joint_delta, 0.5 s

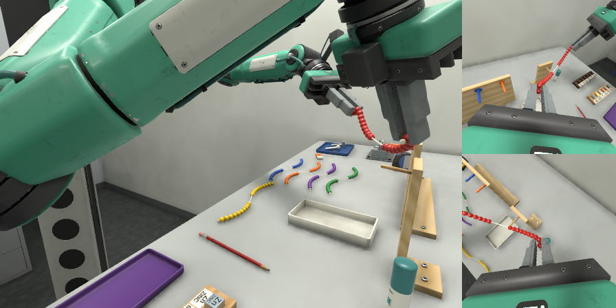R joints -26 52 55 116 -112 95 -5, 387 -642 259, 46 -1 -89, -3 -100 -1, 11. L joints 72 -16 -85 66 -95 33 -19, 513 -424 258, 0 -87 -50, -100 1 -2, 11. Torso joints 730. Camera 100 -850 313, 32 91 -27, 94 -33 -1

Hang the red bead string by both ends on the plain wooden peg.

R514508478446490459466490 L478470490452450433548490
